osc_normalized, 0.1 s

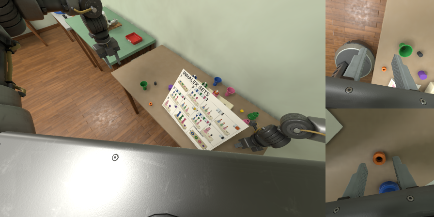R 267 -437 885, 0 0 -100, 26 -97 0, 45. L 609 330 1111, 0 0 -100, 71 -71 0, 45. Camera 115 6 1540, 47 4 -88, 9 -100 0

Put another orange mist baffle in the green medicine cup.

[-0.001, 0.001, -0.042, 0.000, 0.000, 0.000, 0.18, 0.000, 0.000, 0.000, 0.000, 0.000, 0.000, 0.18]
